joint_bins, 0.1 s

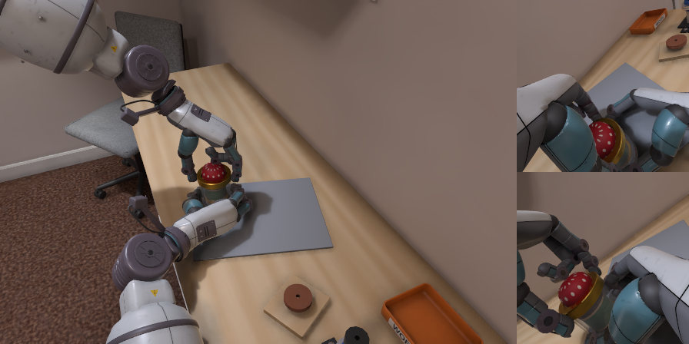R joints 84 -6 -73 92 -17 -61 139, 709 459 35, 33 89 -31, 94 -35 1, 61, tips 22 16 153, 30 98 154, 6 98 154. L joints 12 134 -8 106 -10 19 126, 710 462 88, 0 -1 -100, -89 45 0, 47, tips 22 -11 153, 21 -102 155, 9 -55 92. Torso joints 279. Camera 559 -123 570, 31 72 -63, 91 -42 -2

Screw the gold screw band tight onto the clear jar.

128 128 128 128 128 128 128 99 128 128 128 128 128 128 128 128 128 121 119 141 118 121 151 108 63 128 121 126 129 136 126 128 129 127 128
